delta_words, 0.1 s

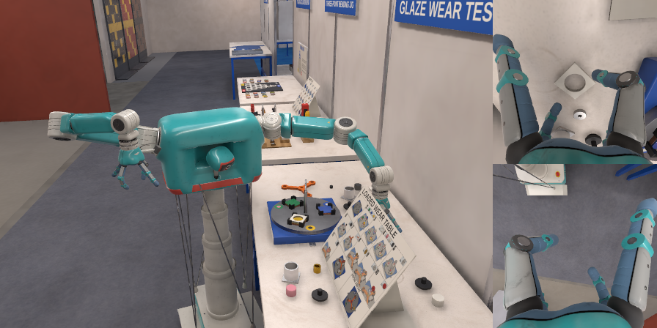R -400 564 1232, 0 100 0, -47 0 -88, 65, tips 0 -39 120, 95 0 110, 0 39 120, -95 0 110. L 482 852 1376, 0 100 1, -71 1 -70, 67, tips 0 40 121, 95 0 110, 0 -40 121, -96 0 109. Base. Camera 897, -2 38 92, 100 4 0

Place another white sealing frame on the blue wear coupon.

R right 0 close 1t500500500i501500499m500500500r498500498 L right 1 down 3 tipaway 0 close 1t500500500i502500498m500500500r500500500 B500500500
